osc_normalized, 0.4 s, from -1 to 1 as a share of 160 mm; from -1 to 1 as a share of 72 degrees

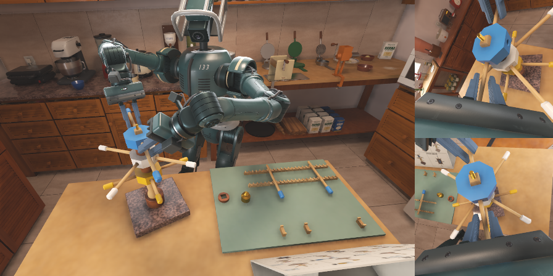R 548 78 316, 24 42 -88, 86 -50 0, 21. L 624 218 316, 28 -73 -63, -62 36 -70, 21. Base. Camera 906 600 655, -68 -46 -56, -55 84 -3

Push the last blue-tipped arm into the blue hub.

[-0.196, -0.140, 0.208, -0.043, 0.002, 0.097, 0.62, -0.231, 0.199, 0.139, 0.073, -0.003, -0.038, 0.62, 0.000, 0.000, 0.000]
